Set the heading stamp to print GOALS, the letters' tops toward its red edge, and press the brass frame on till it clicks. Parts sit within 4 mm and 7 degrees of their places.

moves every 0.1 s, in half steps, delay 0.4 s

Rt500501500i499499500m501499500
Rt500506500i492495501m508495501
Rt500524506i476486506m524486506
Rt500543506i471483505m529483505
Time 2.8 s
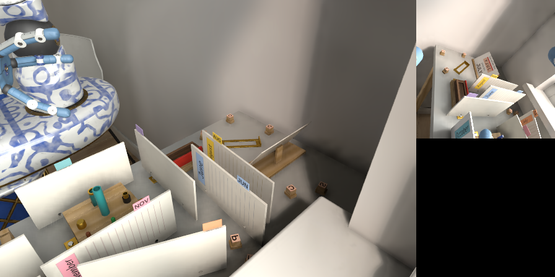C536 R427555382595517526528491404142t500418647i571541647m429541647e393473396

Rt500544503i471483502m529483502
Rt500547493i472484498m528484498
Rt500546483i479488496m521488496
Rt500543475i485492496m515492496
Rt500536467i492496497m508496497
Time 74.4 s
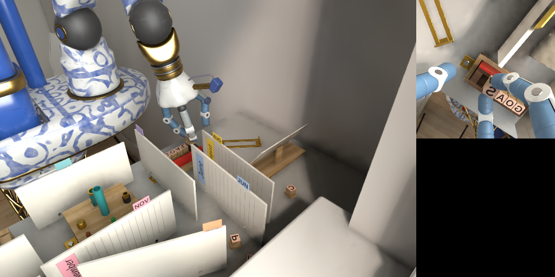C536 R484598389520598505429517431035t500455647i514508648m487507648e438474425

R499512503
R499516498
R501516497
R499512496
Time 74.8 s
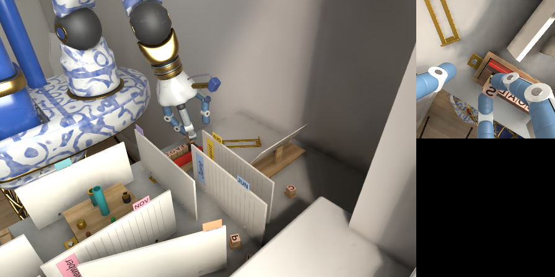C536 R484600394521598504427518434035t500455647i514508648m487507648e437473426

R494506496
R492502495
R494502496
hold
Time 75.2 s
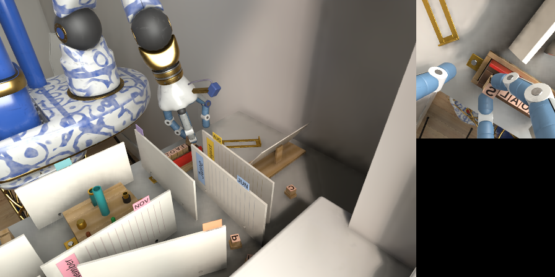C536 R484603394521598504427519434035t500455647i514508648m487507648e439474424

R503504501
R501504502
R501506502
R500508500
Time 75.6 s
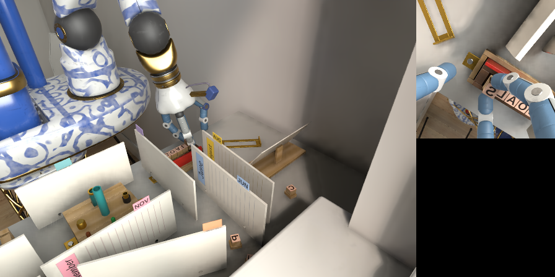C536 R483604393521598504427519434035t500455647i514508648m487507648e440475423

R500510500
R499508498
hold
R500500500
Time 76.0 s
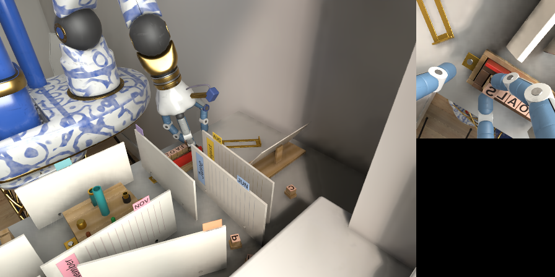C536 R483605393521598504427519434035t500455647i514508648m487507648e440475422

hold
Ri503502500m497501500
hold
Rm497502500
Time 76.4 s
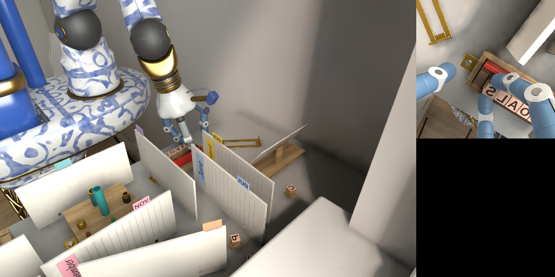C536 R483607393521598504427519434035t500455647i514508648m487507648e441476421

Ri503502500m498502500
Rm498502500
Ri502502500m498502500
Rm497501500
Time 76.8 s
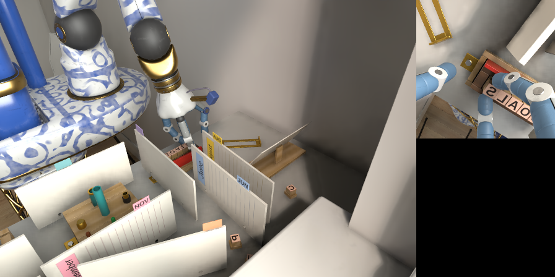C536 R483607393521598504427519434038t500455647i516509648m485508648e441476421

Ri502502500
Ri503501500
hold
Ri503501500
Ri502501499m500500499
hold
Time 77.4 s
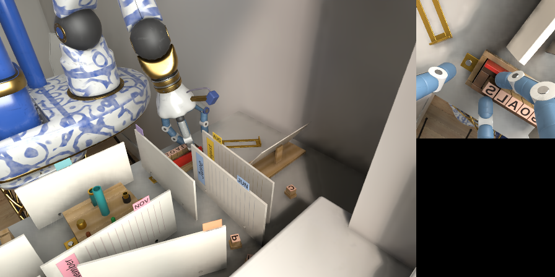C536 R483606393521598504427519434043t500455647i518511648m481511648e441476421

Ri500500499
R500496500t500507500i512507500m486509500
R500490500t500501500i517510500m481511500
R500472500t500494500i520512500m479513500
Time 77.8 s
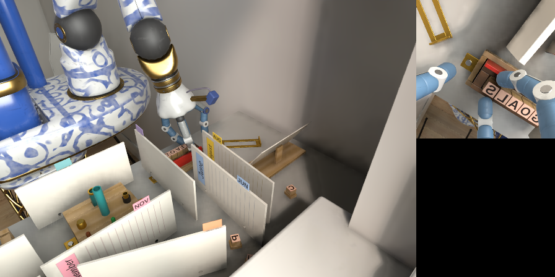C536 R483606393521598504427519434045t500455647i520511647m481511647e441476421

R500444500t500487500i518511500m481511500
R501420504t500484500i517510500m483510500
R504408505501496502500t500483500i517510500m483510500
R516414509503488503500t500486499i513508499m487508499
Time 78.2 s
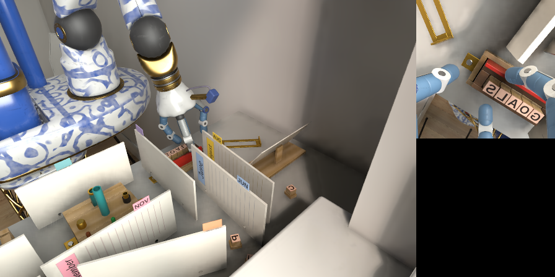C536 R483605393521598504427519434062t500458647i532518647m468518647e441475422

R538436522508474505500
R562468534511458507500
R586506547515442507500t500499500e570524465
R595542554521434505500i501500500m499500500e597542446
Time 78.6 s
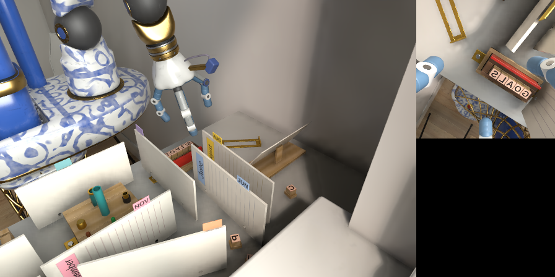C536 R483587394521598505429519432108t500438647i553531647m447531647e431470432

R598576555523434500500e613560438
R587592550522442496500e610570441
R566592539518456496500e590570449
R541574525511472496500
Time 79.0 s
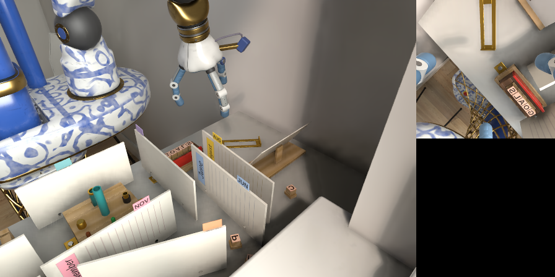C536 R498584402511597520455522414119t500432646i558534646m442534646e436472430

R519546512507488495500
R506522504503496497500
hold
R502502499
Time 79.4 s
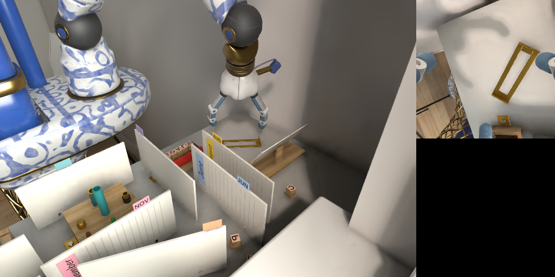C536 R514602412500593536490536407120t500432646i559534646m441534647e459486418

hold
hold
Ri501501500m502499501
hold
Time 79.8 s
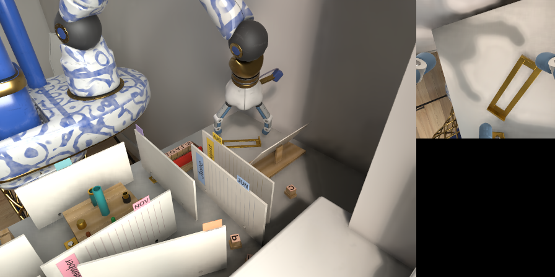C536 R516606413500593538494538408120t500432646i559534646m441534647e463491415

hold
Rm501500501
Rm500500501
hold
Rm499501500
Rm498501500
hold
hold
Rm498501500
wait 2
Rm498501500
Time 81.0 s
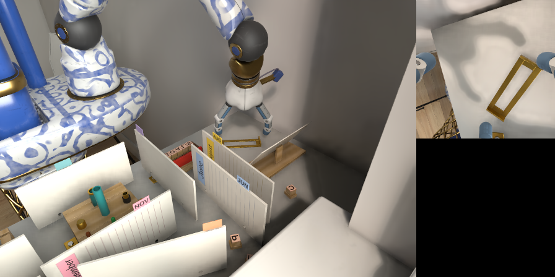C536 R516606413501593538494538408122t500432646i560535646m440535648e463491415

hold
hold
Rm498501500
hold
Rm498501500
Rm498501500
Rm498501500
Rm498501499
Rm498501499
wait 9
R501506502t500490500i507504500
R503514501t500486500i511506500m496502499
R503516501t500488500
R503516501m497502500
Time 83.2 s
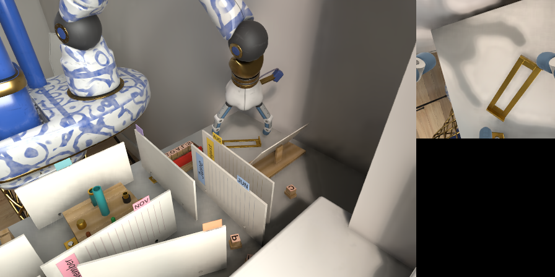C536 R516606413501593538494538408127t500432646i560535646m433539647e463491415

R501512502
R500508500
hold
hold
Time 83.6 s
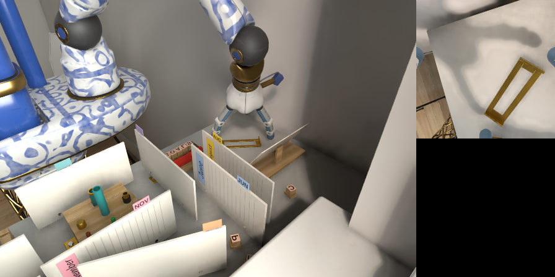C536 R516609413501593538494538408142t500418646i570541646m430541646e465492415

hold
Ri500500499
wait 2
Ri498499500
hold
Ri497498501
Ri497498501
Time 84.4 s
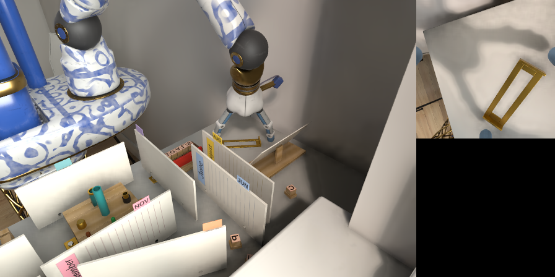C536 R516610413501593538494538408142t500418646i570541646m429541647e466493414

hold
hold
Ri498499500
hold
hold
Ri498499500
hold
Ri498499500
Ri498499500
Ri498499500
Ri498499500
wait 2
R500504500500498500500
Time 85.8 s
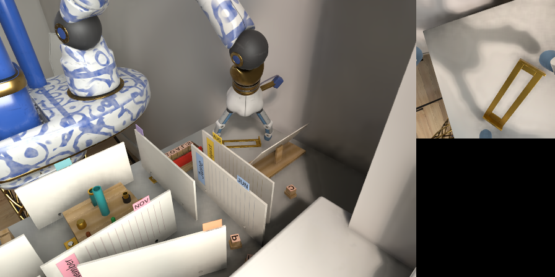C536 R516610413501593538494538408141t500418646i561535647m429541647e466493414

R500510500
R501512502
R501512502
R500510500
R499506498
hold
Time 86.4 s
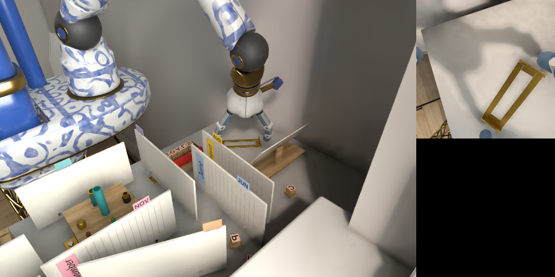C536 R516612413500593538495538408140t500418646i560535647m429541647e466494414

R500500500
Ri499500500
hold
Ri499499500
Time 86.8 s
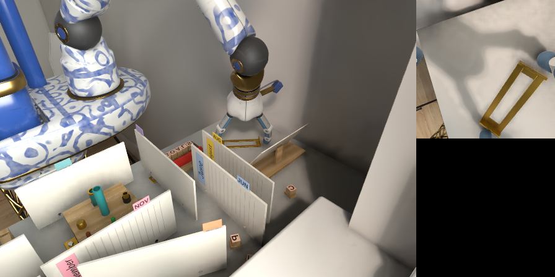C536 R516614414500593538495538408140t500418646i560535647m429541647e467495413

R498500501499500498500
R498502501499500496500
hold
R500502500501500497500
hold
Ri500501500
hold
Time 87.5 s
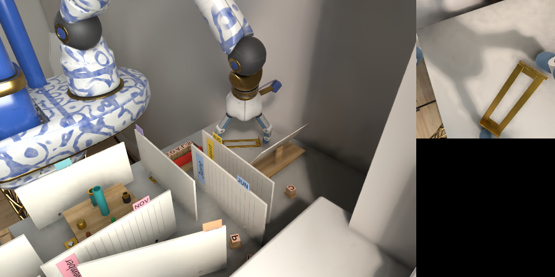C536 R516614414502593537496537407139t500418646i559534647m429541647e467494413

R500500500500500500500
R500500500501500502500
hold
hold
Ri494496501
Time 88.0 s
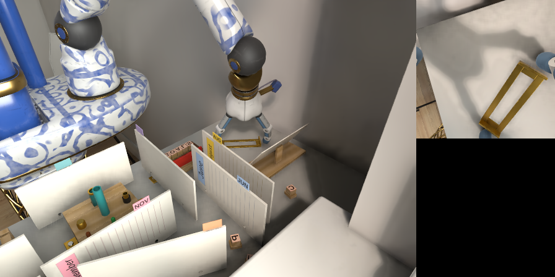C536 R516614414502593537496537407139t500418646i559535647m429541647e466494413

Ri490494502
Ri490494501
Ri490494501
Ri491495500
Ri491495500
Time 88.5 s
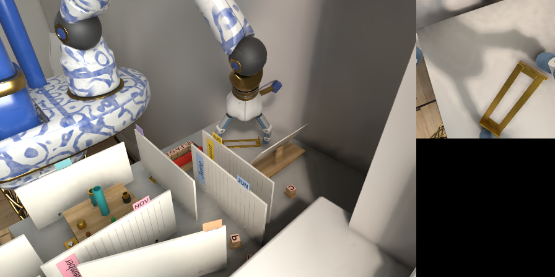C536 R516614414501593538496538407139t500418646i558534647m429541647e467495413

Ri490494500
Ri490495499
Ri489496499
Ri490499499
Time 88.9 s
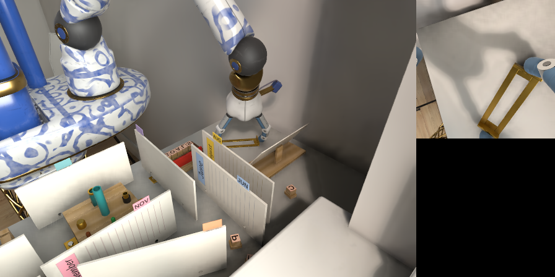C536 R516614414501593538496538407131t500418646i548527648m428541647e467495413

Ri490501499
Ri491503499
R500498500
R500492500
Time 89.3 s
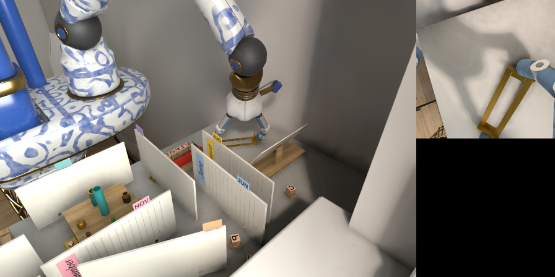C536 R516614414501593538496538407128t500418646i542522648m425542645e467495413

R500484500
R499476503500496500500
R493466505500492500500
R484458502498486501500
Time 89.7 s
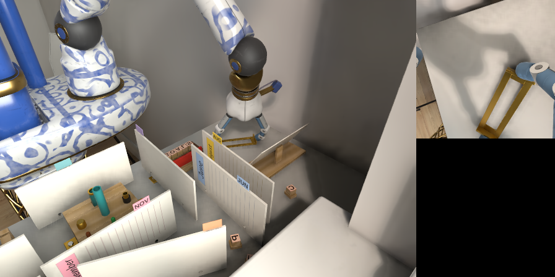C536 R516614414501593538496538407129t500418646i539524648m423543644e467495413

R474456499499480503500
R464456496501476502500
R454458492501472502500
R446464486499468503500
